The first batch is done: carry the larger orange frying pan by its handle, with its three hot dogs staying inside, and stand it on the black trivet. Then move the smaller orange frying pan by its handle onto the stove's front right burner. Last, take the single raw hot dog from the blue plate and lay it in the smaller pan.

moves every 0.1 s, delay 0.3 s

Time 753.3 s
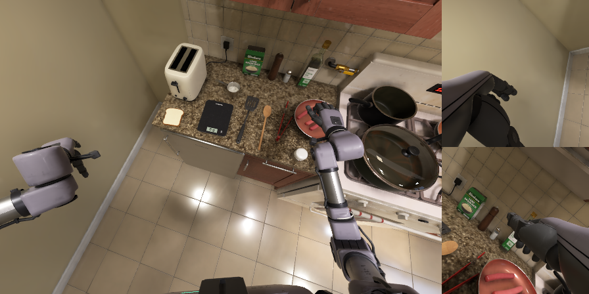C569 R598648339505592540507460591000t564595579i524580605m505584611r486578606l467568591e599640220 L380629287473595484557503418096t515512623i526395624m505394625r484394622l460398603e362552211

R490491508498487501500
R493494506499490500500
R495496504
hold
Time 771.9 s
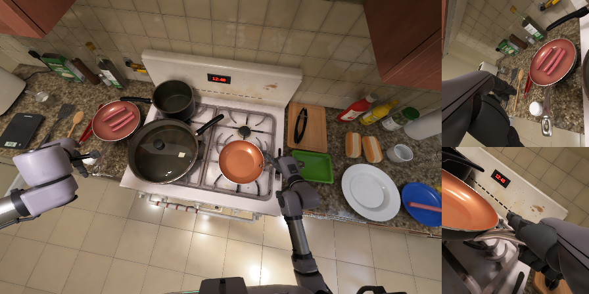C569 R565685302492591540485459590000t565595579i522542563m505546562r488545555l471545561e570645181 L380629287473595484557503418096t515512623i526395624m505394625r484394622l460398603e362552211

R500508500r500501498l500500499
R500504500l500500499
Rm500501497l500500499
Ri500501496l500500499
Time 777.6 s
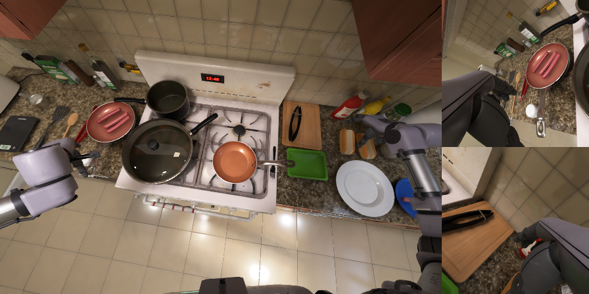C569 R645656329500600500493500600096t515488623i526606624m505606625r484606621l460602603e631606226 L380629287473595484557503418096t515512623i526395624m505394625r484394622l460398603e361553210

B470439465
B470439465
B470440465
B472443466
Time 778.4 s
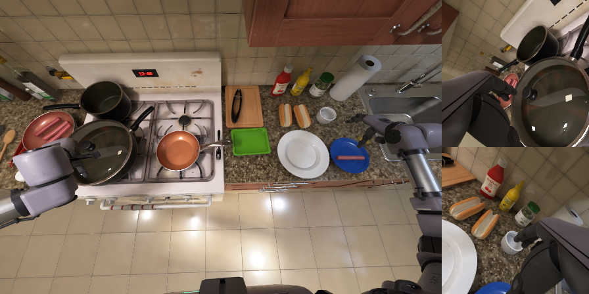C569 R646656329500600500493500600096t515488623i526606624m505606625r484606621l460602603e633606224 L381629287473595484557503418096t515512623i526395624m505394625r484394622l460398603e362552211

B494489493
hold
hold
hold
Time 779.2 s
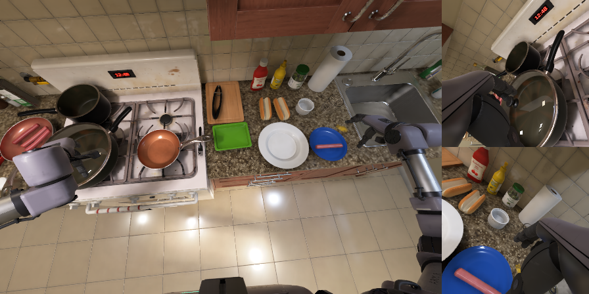C569 R645656328500600500493500600096t515488623i526606624m505606625r484606621l460602603e633606224 L380629287473595484557503418096t515512623i526395624m505394625r484394622l460398603e362552211

R499521502t500508501i499493501m500493500r501492500l501495502
R498534503t500510501i499490501m500490500r501490500l502493504
R498542504t500512501i499490500m500489500r501489500l501494503
R498547505i499490500m500489500r501489500l501494503
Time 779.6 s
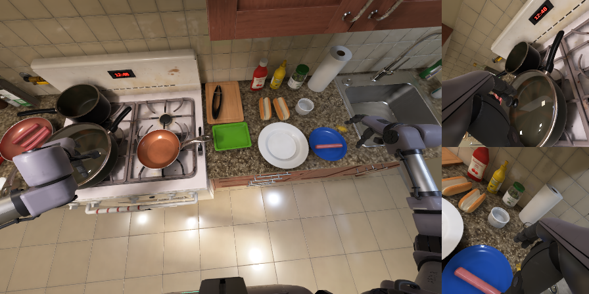C569 R645660329500600500493500600096t515491624i526602625m505603625r484602621l461600604e631609225 L380629287473595484557503418096t515512623i526395624m505394625r484394622l460398603e362552211

R499549505500499499500i499490500m500489500r501489500l501494502
R499548503i499489500m500489500r501489500l502492502
R499541501t499501498i499489500m500489500r501495500l502491501
R500532500t499504499i500496500m500495500r500495500
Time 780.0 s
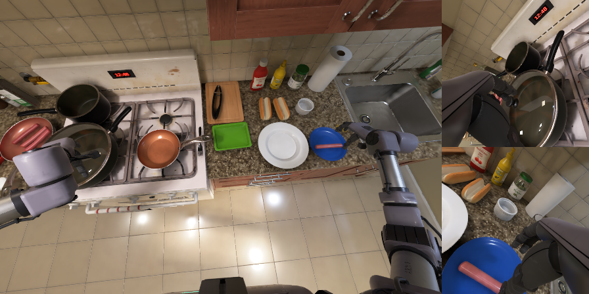C569 R645676330499600500493500600072t516503627i524590626m505591625r485590621l462593608e623618229 L380629287473595484557503418096t515512623i526395624m505394625r484394622l460398603e362552211

R500524500t500508500i500496500m500496500r500496500l501495500
R501518500t500510500m500498500l501495500
R500515500t500503500i500496500
R500513500t501515499i499490499m500494499
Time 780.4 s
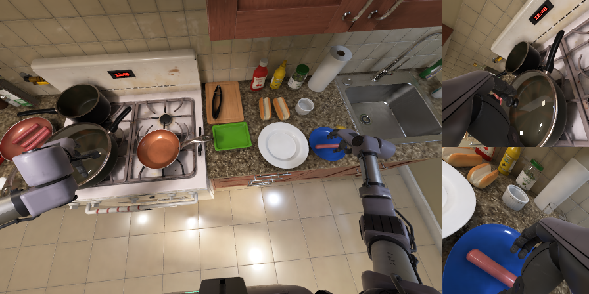C569 R644692331500600500492500600058t515506625i523580626m505580625r486581621l464583609e614625235 L380629287473595484557503418096t515512623i526395624m505394625r484394622l460398603e362552211

R500511500t500501500i500499500m500499500
R500507500t500501500
Rt499497500i500505500m500503500
hold
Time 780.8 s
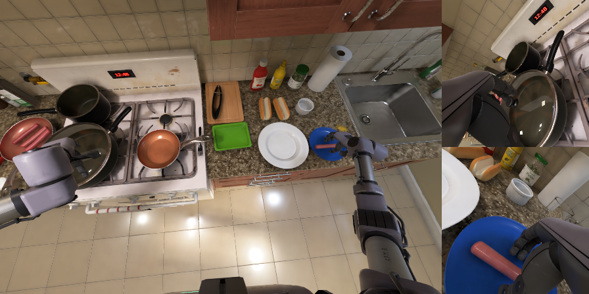C569 R644698331500600500492500600042t515517624i523573625m505576625r486578621l465578609e611626239 L380629287473595484557503418096t515512623i526395624m505394625r484394622l460398603e362552211

hold
hold
hold
R501500500
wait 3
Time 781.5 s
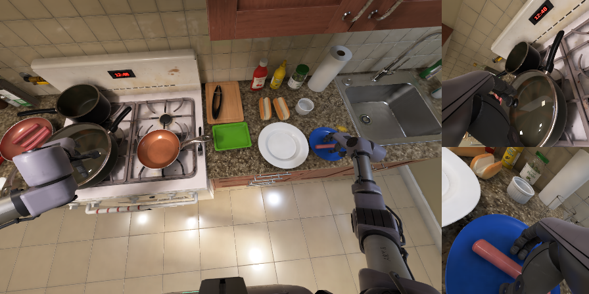C569 R644699331500600500492500600046t515516624i523577625m505578625r486578621l465578609e610627239 L380629287473595484557503418096t515512623i526395624m505394625r484394622l460398603e362552211

Rt500504500i500497500m500497500r500497500l501496500
Rt500507500i499493500m500493500r501493500l502493500
Rt500511500i499490500m500490500r501490500l502490500
Rt500512500i499489500m500489500r501489500l502490500
Rt500511500i499489500m500489500r501489500l502490500
Rt501503499i500498500m500499500r501494500l501495500
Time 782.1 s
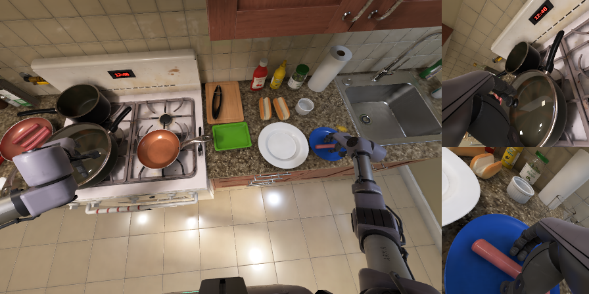C569 R645699331500600500492500600034t515522624i523571625m505572625r487572621l467572609e610626240 L380629287473595484557503418096t515512623i526395624m505394625r484394622l460398603e362552211

Rt502515495i499492497m500496498r501494500l501495500
Rt503529488i499484494m500492497r500495500l501495500
Rt504536483i498479492m500488496
Rt504529485
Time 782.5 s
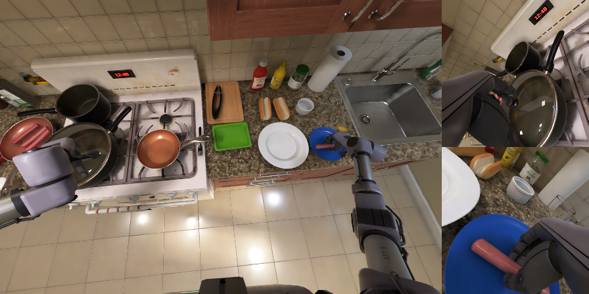C569 R645699331500600500492500600019t515530624i522564625m505564625r488563621l469563609e610626240 L380629287473595484557503418096t515512623i526395624m505394625r484394622l460398603e362552211

Rt504523488i499484494r500498500
Rt503517492i499484494m500492497r500498500
R500495500t503513494i499485494r500497500l500499500
R500487500t502510497i499487496m500493498l500498500
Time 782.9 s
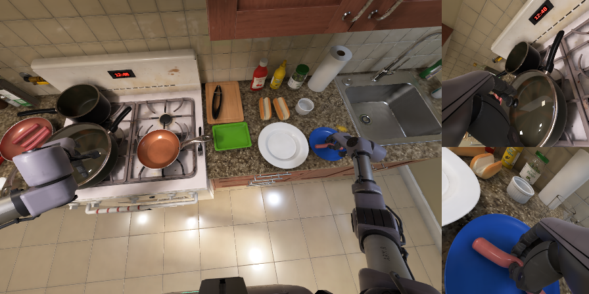C569 R645699331500600500492500600000t515546619i522560624m505561624r488559622l470558609e610626240 L380629287473595484557503418096t515512623i526395624m505394625r484394622l460398603e362552211

R501479500t502507498i499489497r500497499
R500474500t501505499i499491498m500495499
R499468500t501505499i499492498r500497499l500498500
R495460501t501503499i499494498r500497500
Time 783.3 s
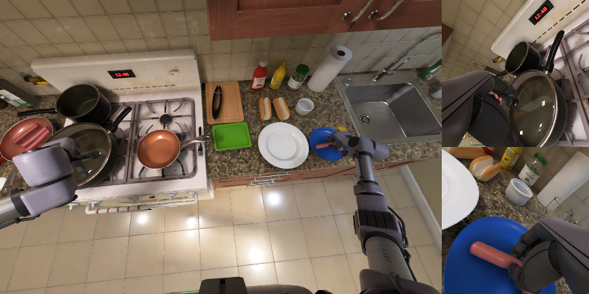C569 R645696331501600500492500600002t515543621i522560625m505561625r488557622l470557609e612626238 L380629287473595484557503418096t515512623i526395624m505394625r484394622l460398603e362552211

R486459503t500503499i500495498m500497499
R471465505t500502500i500496499l500499500
R458474506t500502500m500498500
R451480508t500502500i500497500
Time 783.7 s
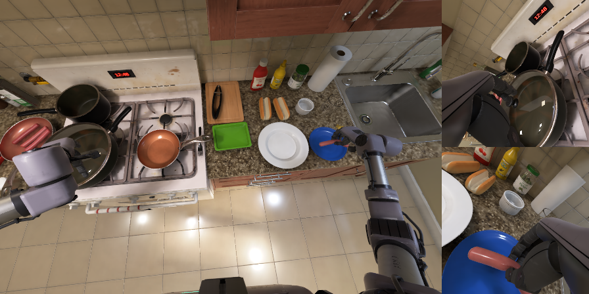C569 R643682331501600500492500600007t515537623i522559625m505560625r489555622l470555609e617623233 L380629287473595484557503418096t515512623i526395624m505394625r484394622l460398603e362553211

R450484508m500499500r500498499
R450486508l500499500
R449485508m500498499
R449485509r500498500
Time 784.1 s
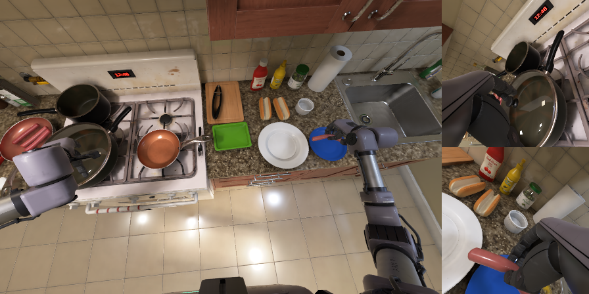C569 R626671334501600500492500600011t515533625i521559626m505559626r489554622l470554609e617625229 L380629287473595484557503418096t515512623i526395624m505394625r484394622l460398603e362552211

R450485509t500504499
R450486508m500499500
R449485508
R450485508
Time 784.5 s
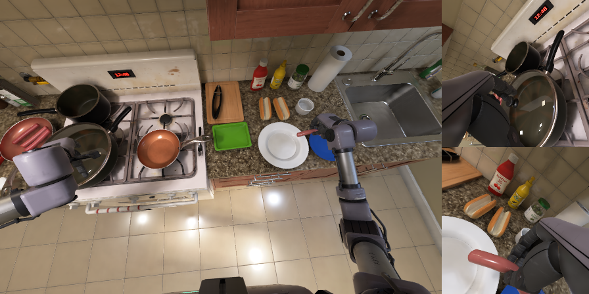C569 R602664337501600500492500600011t515533625i521559626m505559625r489553622l471553609e600636234 L380629287472595484557503418096t515512623i526395624m505394625r484394622l460398603e362552211

R449485508
R449485508499501500500
R452486508
R455487508
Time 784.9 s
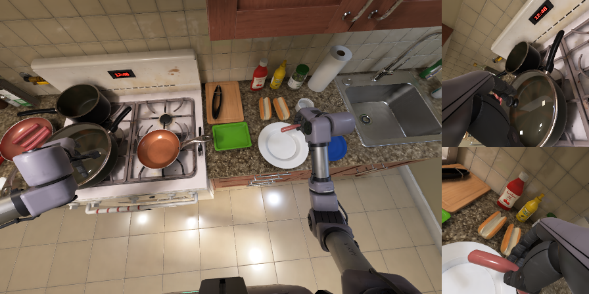C569 R584659340500600500492500600011t515532625i521559626m505559626r489553622l471553609e585641240 L380629287472595484557503418096t515512623i526395624m505394625r484394622l460398603e362552211

R462489506
R470491505
R481494503
R491497502
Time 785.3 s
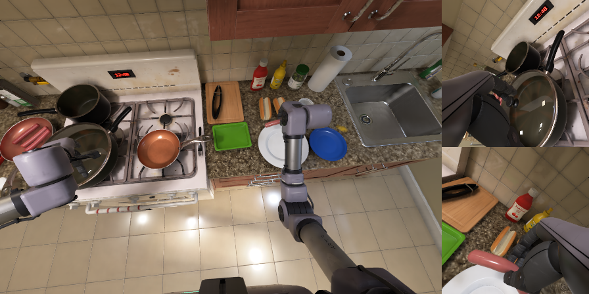C569 R563653343500600500493500600011t515532625i521559626m505559626r489553622l471553609e558641248 L380629287472595484557503418096t515512623i526395624m505394625r484394622l460398603e363552211

hold
hold
hold
hold
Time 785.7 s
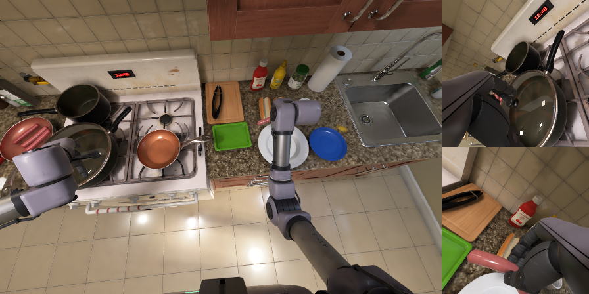C569 R558651344501600499493501600011t515532625i521559626m505559626r489553622l471553609e552640250 L380629287473595484557503418096t515512623i526395624m505394625r484394622l460398603e362552211

hold
B500503503
B498511510
B495523521
B492536532
B490546542
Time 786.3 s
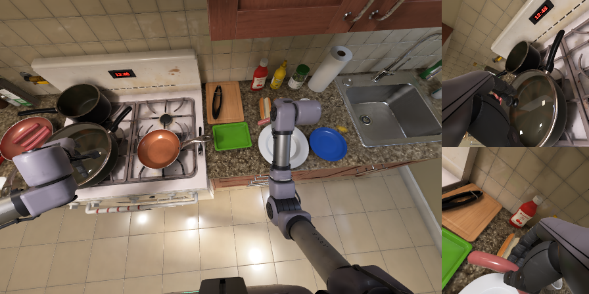C569 R558651344501600499493501600011t515532625i521559626m505559626r489553622l471553609e553640250 L381629287473595484557503418096t515512623i526395624m505394625r484394622l460398603e363552211

B488555551
B486561557
B484565560
B484565560
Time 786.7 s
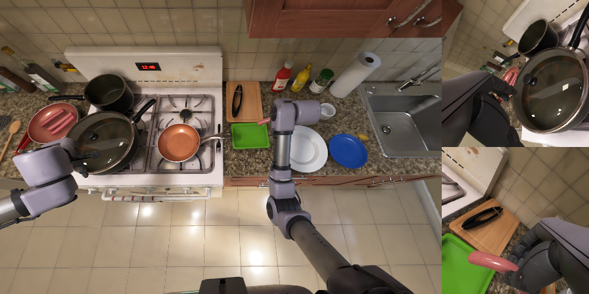C569 R558651344501600499493501600011t515532625i521559626m505559626r489553622l471553609e556640250 L381629287473595484557503418096t515512623i526395624m505394625r484394622l460398603e366552214

B484565561
R499500499501500501500 B485561558
B486556552
B489547543
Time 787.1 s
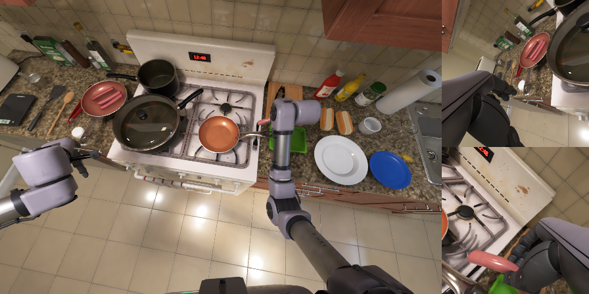C569 R557651344500600499493501600011t515532625i521559626m505559626r489553622l471553609e552640250 L380629287473595485557503418096t515512623i526395624m505394625r484394622l460398603e362553211

B492537535
B495526525
B497513513
hold
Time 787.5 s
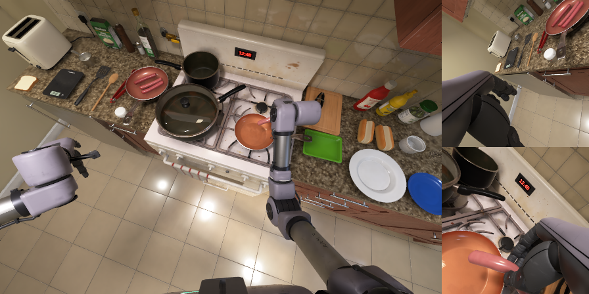C569 R557651344500600500493500600011t515532625i521559626m505559626r489553622l471553609e555641249 L380629287473595485557503418096t515512623i526395624m505394625r484394622l460398603e365553213

hold
hold
hold
hold
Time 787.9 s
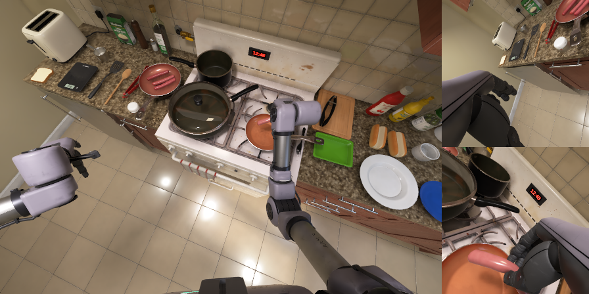C569 R558651344500600500493500600011t515532625i521559626m505559626r489553622l471553609e552641249 L381629287473595485557503418096t515512623i526395624m505394625r484394622l460398603e362553211

hold
R498509501
R497519501
R495530501500499500500
R494536502
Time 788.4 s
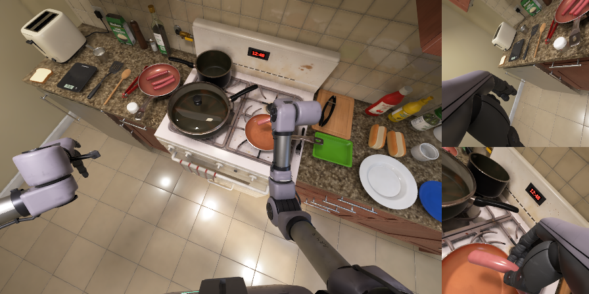C569 R558651344500600500493500600011t515532625i521559626m505559626r489553622l471553609e552641249 L380629287473595484557503418096t515512623i526395624m505394625r484394622l460398603e362552211

R494541502500499500500
R495541501
R497539500
R498533501
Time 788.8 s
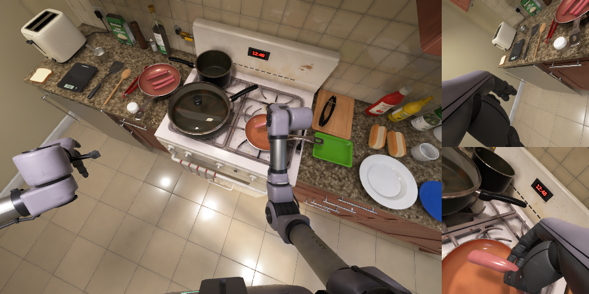C569 R556662344500600500492500600011t515532625i521559626m505559626r489553622l471553609e551642246 L380629287473595484557503418096t515512623i526395624m505394625r484394622l460398603e362552211

R499526500
R500519500
R500515500
R500512500
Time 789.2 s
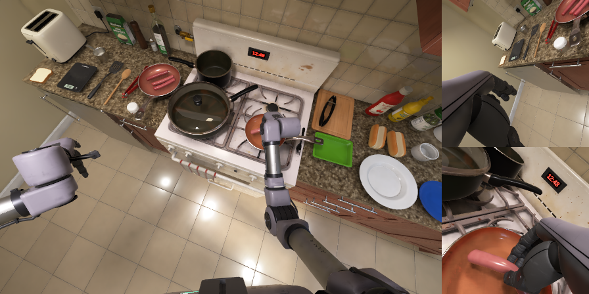C569 R554678345500600500492500600011t515532625i521559626m505559626r489553622l471553609e551644242 L380629287473595484557503418096t515512623i526395624m505394625r484394622l460398603e362552211

R500511500
R500510500
R500507500
hold
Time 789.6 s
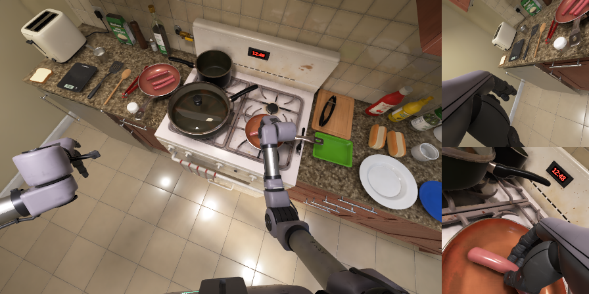C569 R554685345500600500492500600011t515532625i521559626m505559626r489553622l471553609e551644241 L380629287473595484557503418096t515512623i526395624m505394625r484394622l460398603e362552211

hold
R500500500
hold
hold
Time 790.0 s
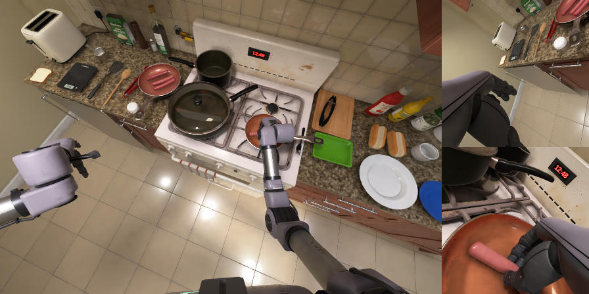C569 R554688345500600500492500600011t515532625i521559626m505559626r489553622l471553609e551645241 L380629287473595484557503418096t515512623i526395624m505394625r484394622l460398603e362552211

hold
hold
R501500500
hold
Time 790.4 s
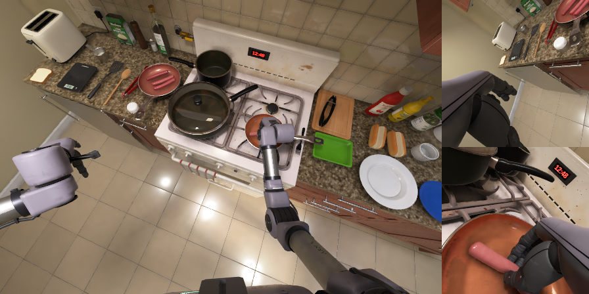C569 R554688345500600500492500600011t515532625i521559626m505559626r489553622l471553609e551645241 L380629287473595484557503418096t515512623i526395624m505394625r484394622l460398603e362552211

hold
hold
Rt500502499i500499499m500500499r500501500l500502500
R500500500t500495500i501507500m500507500r499509500l498511501
